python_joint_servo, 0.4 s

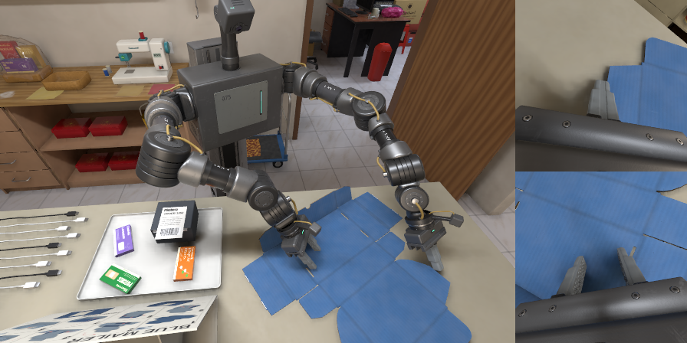R joints 104 17 -121 92 -32 -10 -54, 660 -51 858, 48 38 -80, 62 -78 0, 49. L joints 94 11 -122 43 -36 -5 -43, 858 228 867, 71 2 -70, 7 -100 5, 0. Torso joints 629. Base. Camera 905 -375 1544, -64 36 -68, 50 87 -1
right.servo_j([1.813, 0.298, -2.121, 1.608, -0.565, -0.179, -0.934])
right.gripper.move(0.049)
left.servo_j([1.643, 0.190, -2.121, 0.754, -0.630, -0.090, -0.754])
left.gripper.move(0.000)
torso.move(0.629)
base.move(0.000, 0.000, 0.000)

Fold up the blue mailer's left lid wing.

right.servo_j([1.799, 0.290, -2.126, 1.590, -0.560, -0.172, -0.943])
right.gripper.move(0.050)
left.servo_j([1.649, 0.264, -2.016, 0.809, -0.560, -0.025, -0.700])
left.gripper.move(0.002)
